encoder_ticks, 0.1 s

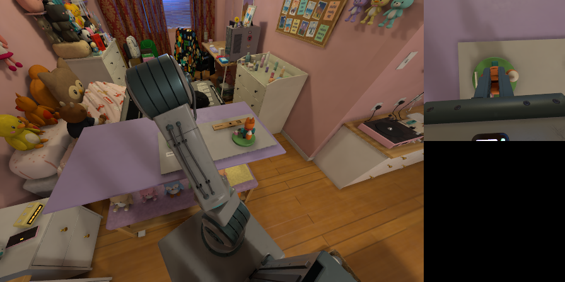R joints -16 25 -32 102 21 33 -11, 632 -102 194, 41 -11 -91, -26 -97 0, 12. Torso joints 570. Camera -12 103 681, 55 -40 -73, -59 -81 0
1865,2327,1680,3210,2284,2423,1924,12,570

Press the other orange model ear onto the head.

1868,2331,1684,3214,2289,2414,1920,0,570
